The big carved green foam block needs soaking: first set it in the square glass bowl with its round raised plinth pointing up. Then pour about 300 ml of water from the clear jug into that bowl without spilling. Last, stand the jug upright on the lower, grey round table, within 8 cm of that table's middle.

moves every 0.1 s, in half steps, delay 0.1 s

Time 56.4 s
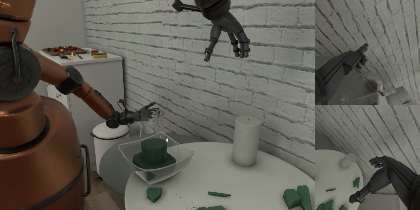C520 R543525405501600500584499555081t512482599i517597600m503598601r489598598e459449360 L495604525574469441434481427000t554419567i520433588m504430594r489434589e403558505

L487446511
L490458508
L493478504
L498492501
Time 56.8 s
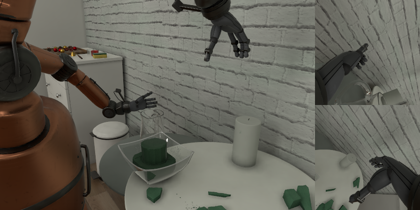C520 R543525404501600500584499555081t512482599i517597600m503598601r489598598e459449360 L493593527574469441434481427000t554419567i520433588m504430594r489434589e398549511

hold
hold
hold
hold
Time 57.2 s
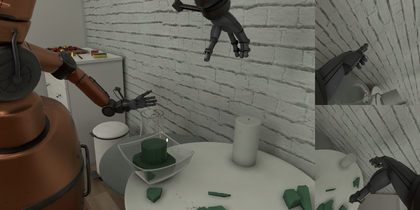C520 R543525404501600500584499555081t512482599i517597600m503598601r489598598e459449360 L493593528574469441434481427000t554419567i520433588m504430594r489434589e398549511

L500502500
hold
hold
hold
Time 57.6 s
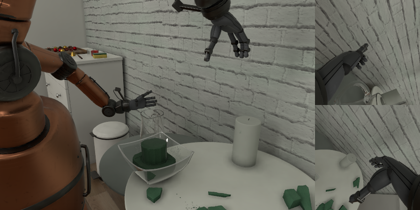C520 R543525404501600500584499555081t512482599i517597600m503598601r489598598e459449360 L493593528574469441434481427000t554419567i520433588m504430594r489434589e398549511

hold
hold
hold
hold
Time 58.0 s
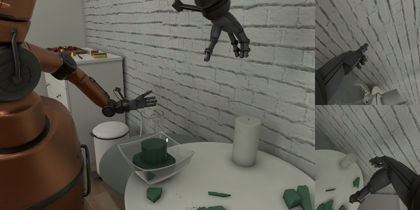C520 R543525404501600500584499555081t512482599i517597600m503598601r489598598e459449360 L493593528574469441434481427000t554419567i520433588m504430594r489434589e398549511

hold
hold
hold
hold
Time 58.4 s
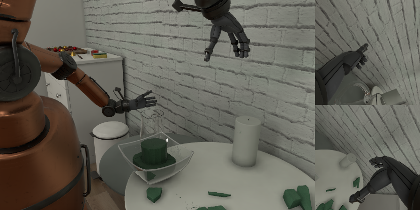C520 R543525404501600500584499555081t512482599i517597600m503598601r489598598e459449360 L493593528574469441434481427000t554419567i520433588m504430594r489434589e398549511

hold
hold
hold
hold
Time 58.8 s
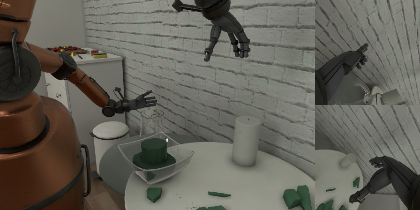C520 R543525404501600500584499555081t512482599i517597600m503598601r489598598e459449360 L493593528574469441434481427000t554419567i520433588m504430594r489434589e398549511

done
